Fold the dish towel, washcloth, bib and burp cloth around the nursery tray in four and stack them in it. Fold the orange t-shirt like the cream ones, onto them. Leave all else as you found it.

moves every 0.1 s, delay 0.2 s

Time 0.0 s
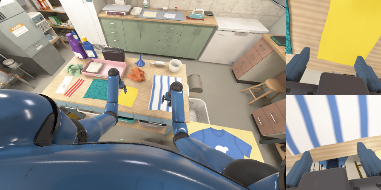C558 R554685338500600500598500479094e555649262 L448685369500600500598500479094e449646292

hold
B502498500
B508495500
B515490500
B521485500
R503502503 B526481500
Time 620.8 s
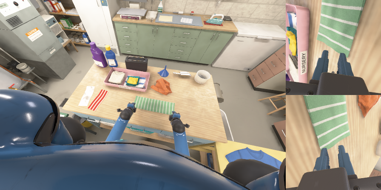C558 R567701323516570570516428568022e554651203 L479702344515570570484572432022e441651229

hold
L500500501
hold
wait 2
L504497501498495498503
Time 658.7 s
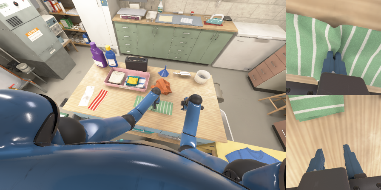C558 R586692334505597524522475594041e560654246 L525714349500600501597500478004e476644287

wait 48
L498500500
L498496499
L499492500500499500495
L500488500
L500486499
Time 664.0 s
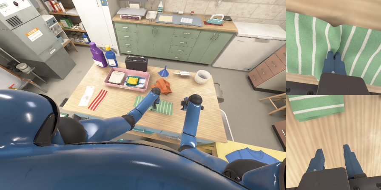C558 R586692334505597524522475594041e560654246 L525712349500600501598500479003e476645286

L500486499
L500487500
L500488500
L500489500
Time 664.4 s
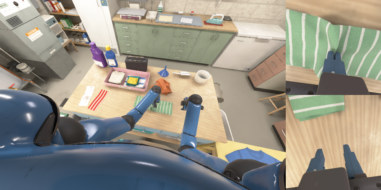C558 R586692334505597524522475594041e560654246 L525706349500600501598500479002e476645285

L500491500
hold
hold
hold
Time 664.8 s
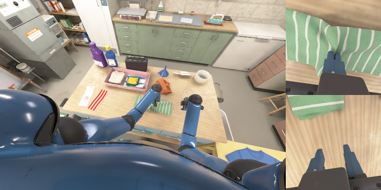C558 R586692334505597524522475594041e560654246 L525703349500600501598500479002e476645285

hold
L500503500
L500508500
L500511500
L500511500
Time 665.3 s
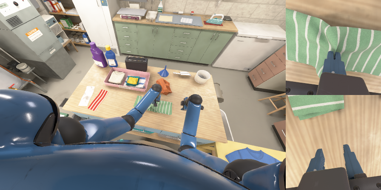C558 R586692334505597524522475594041e560654246 L525704349500600501598500479002e476645285

L499510500
L499509500500500500512
hold
L500501500
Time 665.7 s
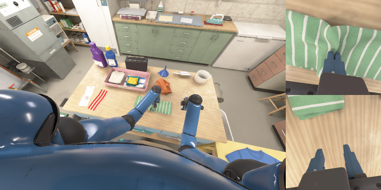C558 R586692334505597524522475594041e560654246 L525709349500600501598500479002e476645286

hold
L500500500500500500506
hold
R499500500500500500496 L500499500
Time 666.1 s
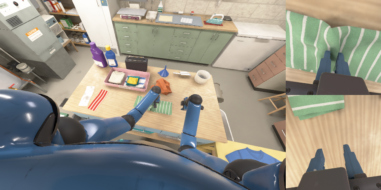C558 R586692334505597524522475594041e560654246 L525710349500600501598500479020e476645286

R496501501 L500495499
R492502501500500500492 L500491499
R489503502 L499489500
R487504502500500500486 L499488500
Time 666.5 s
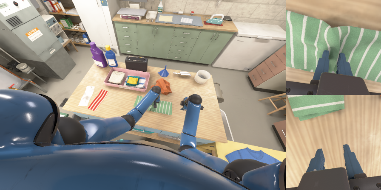C558 R584692335505597524522475594041e560654246 L525708349500600501598500479020e476645285

R486505502 L499489500
R486506503500500500495 L498492500500500500496
R486507503 L493496501
R485508503500500500494 L487499503500500500492
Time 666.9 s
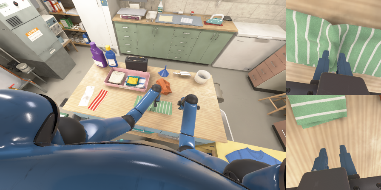C558 R579694336505597524522475594022e559654245 L524703349500600501598500478020e475645285

R485509503 L476501506
R486509502500500500494 L465503508500501500490
R487510502 L458505509
R487511502500500500497 L455506510
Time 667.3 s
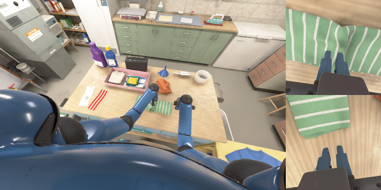C558 R573698337506597524522475594010e557654245 L516703351500600501598500478007e470647284

R488511503 L457506509
R489511502500500500495 L462506508500499501494
R491511502 L472507506
R492512501 L481508505500500500500
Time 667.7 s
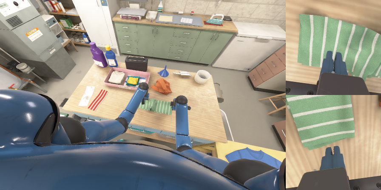C558 R568703338506597524522475594000e557654245 L497706355500600501598500478000e463649282

R494511502 L487509503
R494511501 L490509501
R494511501 L493510500
R496511501 L494510500
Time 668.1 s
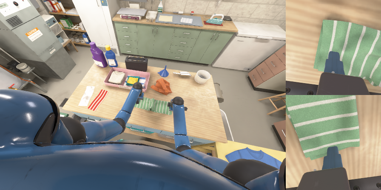C558 R564709339506597524522475594000e556654245 L488710357500600500598500478000e461650282

R497510501 L496509500
R497508500 L498507500
R499505500 L499504500
hold
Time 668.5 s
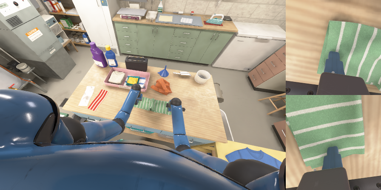C558 R562713339506597524522475594000e556654246 L486714357500600500598500478000e460650282

R501502500 L498502500
R503502499 L496502501
R505502499 L494502501
R507502498 L494502501
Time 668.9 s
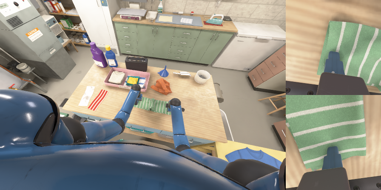C558 R562714340506597524522475594000e556654246 L486714358500600501598500478000e460650282

R508502498 L494502501
R508502498 L493502501
R507502498 L493502502
R506502498 L493502502
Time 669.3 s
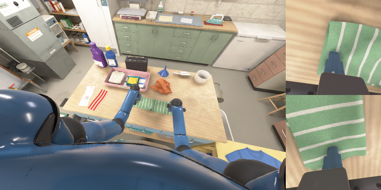C558 R565714339506597524522475594000e557654246 L483714358500600501598500478000e459650282

R506502498 L494502501
R505502498 L495502501
hold
R502502499 L498502500
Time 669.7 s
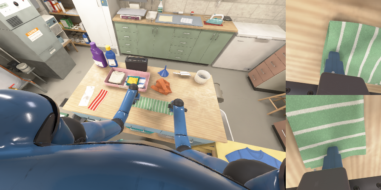C558 R568714339506597524522475594000e557654245 L481714359500600501598500478000e458650282

hold
hold
R500499499 L499499500
R500495499 L499496500
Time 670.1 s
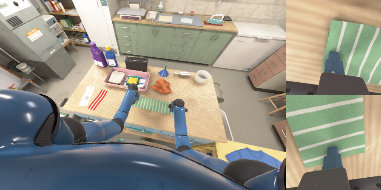C558 R568714339506597524522475594000e557654245 L480714359500600501598500478000e458650282

R500492500 L500493500
R500490500 L501491499
R500490500 L501492499
R501490500500500500510 L502493499500500500513
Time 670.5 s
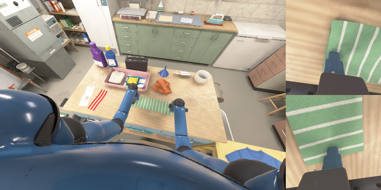C558 R568711338506597524522475594000e557654244 L480712358500600500598500478000e458650281

R502489500500500500507 L506495499
R503489499500500500510 L512498498500500500528
R505489499 L522499496
R508490498500500500510 L531499494500500500533
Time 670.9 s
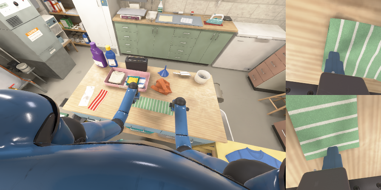C558 R569707338506597524522475594010e557654245 L482710358500600501598500478003e459650281

R511489498 L539499493
R513489497500500500515 L545499492500500500520
R515490497 L547499491
R515491497500500500506 L547499491500500500517
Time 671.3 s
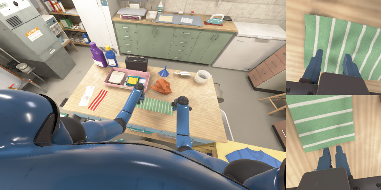C558 R572702337506597524522475594021e558654244 L497709355500600501598501478050e465649283

R514490498 L542499491
R513491498500500500504 L535499493500500499511
R511492497 L524500495
R509493497500500500503 L514501497
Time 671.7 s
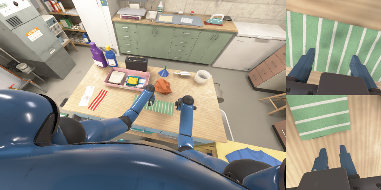C558 R580697336506597524522475594031e559654245 L518709351499600501598501479084e473646286

R508494498 L508502498
R507494498 L505504498
R506495499 L503506499
R505495499500500500505 L503507500
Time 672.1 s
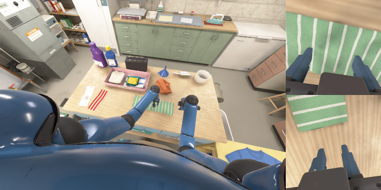C558 R583695335505597524522475594034e560654245 L523710350500600500598500479084e475645286

R505496499 L502508500
R504497499 L502508500
R503497499 L501507499
R503497499 L500505499
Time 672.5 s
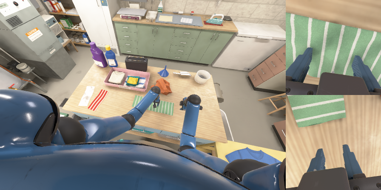C558 R585693335505597524522475594039e560654246 L524713350500600500598500478084e476644287

hold
hold
L500504500
hold
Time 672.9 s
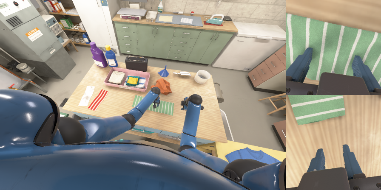C558 R586692335505597525522475594039e561654246 L525714351500600501598500478084e477644287

hold
L499504499500500501494
hold
hold
hold
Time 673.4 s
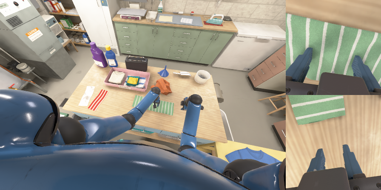C558 R586692335506597525522475594039e560654246 L525714351500600501598500478083e477644288

hold
hold
L499504500500500500494
hold
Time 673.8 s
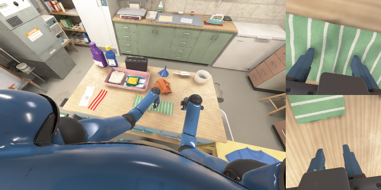C558 R586692335505597525522475594039e560654246 L525714351500600501598500478078e477644287

hold
hold
L499504499500500501493
hold
L498504500
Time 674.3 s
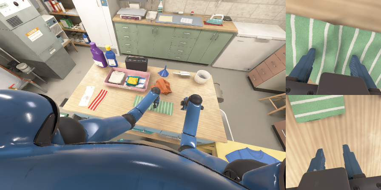C558 R586692335505597525522475594039e560654246 L525714351500600501598500478065e477644287

hold
L498504499499500501494
hold
hold
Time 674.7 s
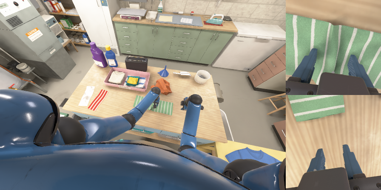C558 R586692335505597525522475594039e560654246 L525714351500600500598500478060e477644288

hold
L498504500500500500494
hold
hold
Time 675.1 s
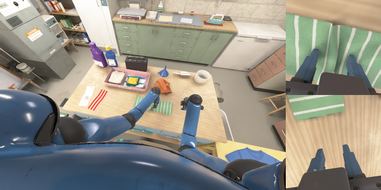C558 R586692335505597525522475594039e560654246 L525714351500600500598500478054e477644288

hold
L499504499500500501493
hold
hold
hold
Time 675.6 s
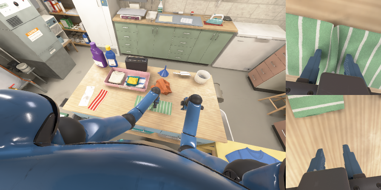C558 R586692335505597525522475594039e560654246 L525714351500600501598500478047e477644288

L498504499500500500494
hold
hold
hold
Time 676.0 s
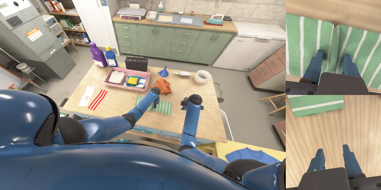C558 R586692335505597525522475594039e560654246 L525714351500600501598500478042e476644287

L498504500500500501494
hold
L499504499
hold
L498504499499500500493
hold
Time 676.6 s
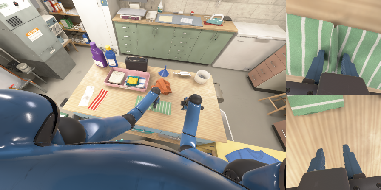C558 R586692335505597525522475594039e560654246 L525714351500600501598500478036e477644287

hold
L499504500500500501500
L499504500500500501494
hold
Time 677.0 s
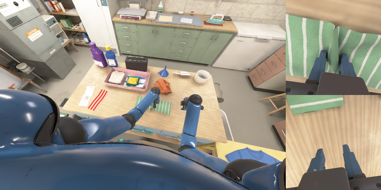C558 R586692335505597525522475594039e560654246 L525714351500600500598500478030e477644288

hold
hold
L498504499500500500493
hold
hold
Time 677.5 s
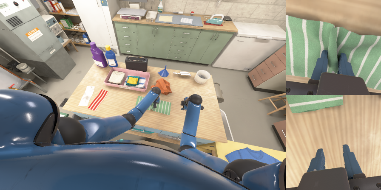C558 R586692335505597525522475594039e560654246 L525714351500600501598500478018e477644288

hold
L498504499500500501493
hold
hold
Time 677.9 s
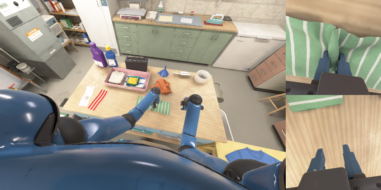C558 R586692335505597525522475594039e560654246 L525714351500600501598500478013e476644287

hold
L498504500499500500493
L498504500499500500493
L499504499500500501495
L499504499500500501495
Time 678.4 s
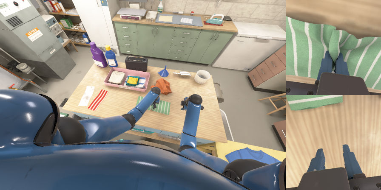C558 R586692335505597525522475594039e560654246 L525714351500600500598500478009e477644288

L499504499500500500495
hold
hold
hold
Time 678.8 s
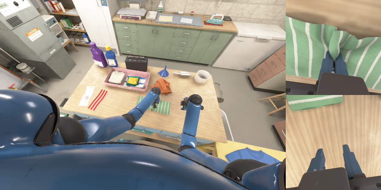C558 R586692335505597524522475594039e560654246 L525714351500600501598500478008e477644287

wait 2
L499500499
L499495499
L500489500
L500485500
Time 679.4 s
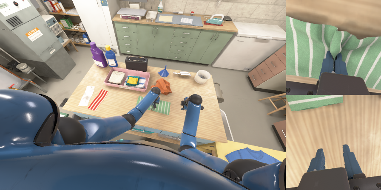C558 R586692334505597524522475594039e560654246 L524714350500600501598500478006e476644287

L500484499
L499484499
L499484500
L500485500
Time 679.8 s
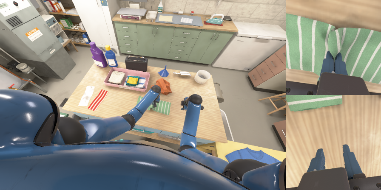C558 R586692334505597524522475594039e560654246 L525707350500600501598500478006e476645286

L500487500
L500490500
L500495500
hold
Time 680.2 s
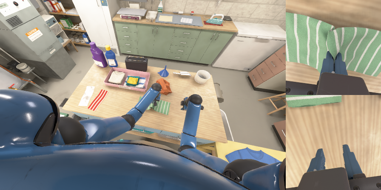C558 R586692334505597524522475594039e560654246 L524701350500600501598500478006e476645286

hold
hold
L500499500
hold
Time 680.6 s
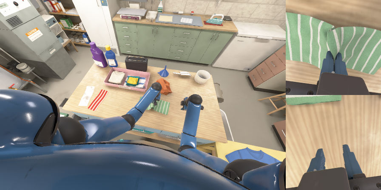C558 R586692334505597524522475594039e560654246 L524700350500600501598500478006e476645286

hold
hold
hold
hold
hold
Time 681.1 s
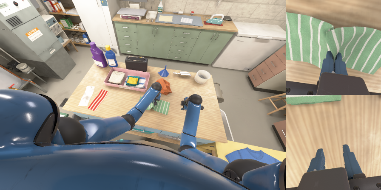C558 R586692334505597524522475594039e560654246 L524700350500600501598500478006e476645286

hold
hold
hold
hold
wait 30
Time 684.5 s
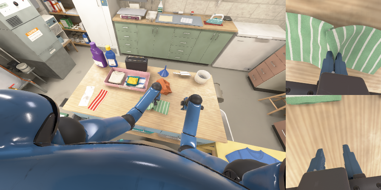C558 R586692334505597524522475594039e560654246 L524700350500600501598500478006e476645286

hold
hold
hold
L500495500500501500500
L500490500501501500500
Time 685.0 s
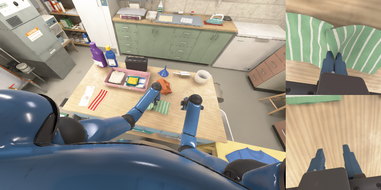C558 R586692334505597524522475594039e560654246 L524700350500600501598500478006e476645286

L500488500502501500500
L499487499502502500500
L499486499503502499500
L500486500503502499500
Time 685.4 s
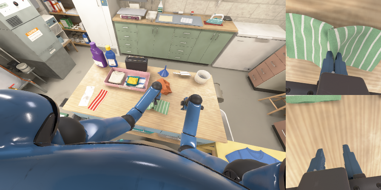C558 R586692334505597524522475594039e560654246 L524695350500600503597501476006e475645285

L500485500503502500500
L500484501503502500500
L499484501503502500500
L499483500503502500500
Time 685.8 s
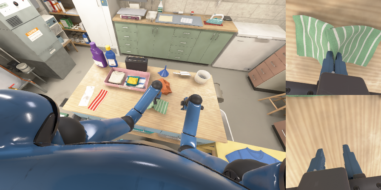C558 R586692334505597524522475594039e560654246 L524689350501600508596501473006e475646284

L499483500503502499500
L499483501503503499500
L498483502504506501500
L497483502506508502500
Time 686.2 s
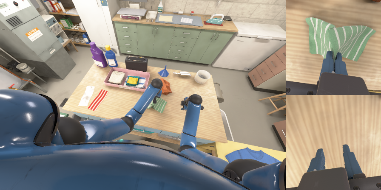C558 R586692334505597524522475594039e560654246 L524680351503599513595502468006e474646283

L495482504507511502500
L493481507508513503500
L491480510508514503500
L489481511508515503500
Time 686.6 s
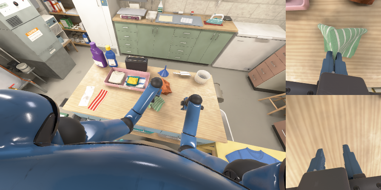C558 R586692334505597524522475594039e560654246 L522673353502597523589508455006e474647282

L486481512509515503500
L484482514509515503500
L483484515509515503500
L484485516509515503500
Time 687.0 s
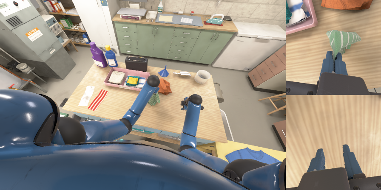C558 R586692334505597524522475594039e560654246 L516665358505594535575519437006e471648281

L483487517509515504500
L482489518509514504500
L481491520509514505500
L478492523509513506500
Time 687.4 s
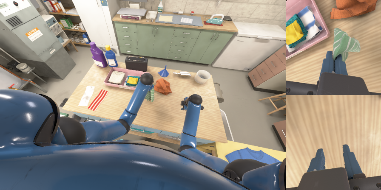C558 R586692334505597524522475594039e560654246 L507658367509588547556534425006e467649281

R500500500 L475494527509512506500
L473493530509511506500
L472493532509510507500
L473494534509510507500
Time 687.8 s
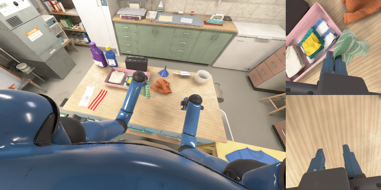C558 R586692334505597524522475594039e560654246 L497656378510583555540548422006e463649283

L474495535509511506500
L475495534509511506500
L478495534509510507500
L482496532509509506500
